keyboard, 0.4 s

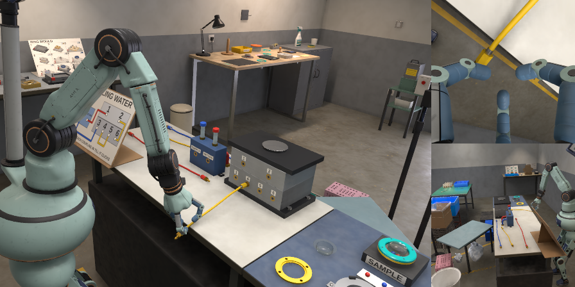R -44 727 970, 31 95 10, 78 -19 -60, 36, tips 0 -26 133, 23 13 132, -23 13 133. Base. Camera 1612, 3 40 91, 100 -7 0

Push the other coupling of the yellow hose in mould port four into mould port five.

> a2 f29 w24 i2 e6 j2 x1
